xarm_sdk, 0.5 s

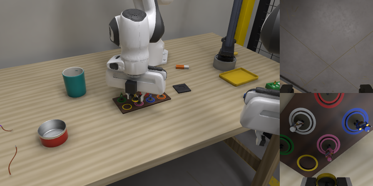R 460 -277 54, 0 0 -100, -4 100 0, 24. L 648 134 147, 0 0 -100, 0 100 0, 80. Camera 1080 -37 508, -79 -28 -55, -34 94 0
right.set_servo_cartesian([459.6, -276.9, 54.2, 179.8, 0.1, -177.8])
right.set_gripper_position(260)
left.set_servo_cartesian([648.1, 133.8, 147.5, -180.0, 0.1, 180.0])
left.set_gripper_position(850)

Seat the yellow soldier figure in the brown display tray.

right.set_servo_cartesian([464.6, -307.3, 28.2, 180.0, 0.1, -178.0])
right.set_gripper_position(238)
